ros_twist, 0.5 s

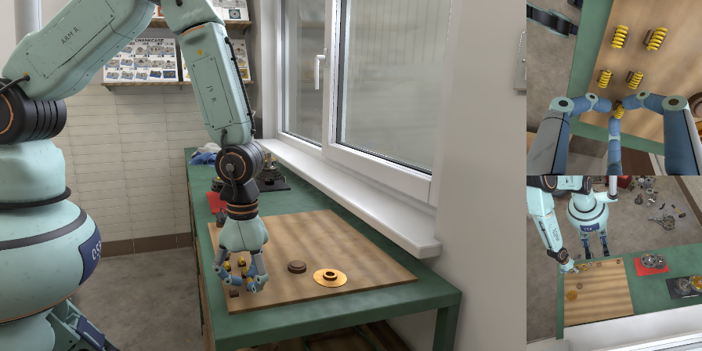R 371 -166 21, 0 0 -100, 99 -17 0, 22, tips 0 -13 132, 19 10 133, -19 11 133. Base. Camera 257 -753 403, 25 93 -26, 97 -26 -2

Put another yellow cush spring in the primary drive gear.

twist: {linear: {x: 0.012, y: 0.068, z: 0.181}, angular: {x: 0.00, y: -0.01, z: 0.48}}
gripper: {position: 0.017}
thumb: {thumb_x: 0.000, thumb_y: 0.013, thumb_z: 0.000}
index: {index_x: 0.000, index_y: 0.000, index_z: 0.000}
middle: {middle_x: 0.000, middle_y: 0.000, middle_z: 0.000}
cmd_vel: {linear: {x: 0.000, y: 0.000}, angular: {z: 0.000}}
